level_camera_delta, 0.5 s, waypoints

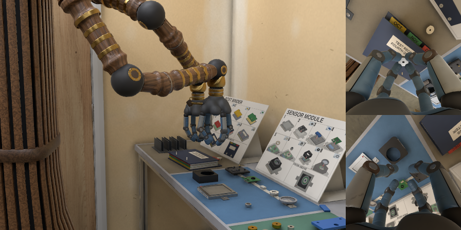R 168 365 1643, -1 100 1, 90 0 43, 40, tips 0 -30 179, 30 0 179, 0 29 178, -30 0 179. L 115 411 1894, 0 100 0, 95 0 32, 18, tips 0 19 178, 19 0 178, 0 -18 178, -19 0 178. Base. Camera 525, 0 16 99, 100 0 0

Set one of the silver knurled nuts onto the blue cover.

R500500500500500500501t500500500i500500500m500500500r500500500 L409517502500428501485t500490495i487500493m499514493r513500493 B500500500
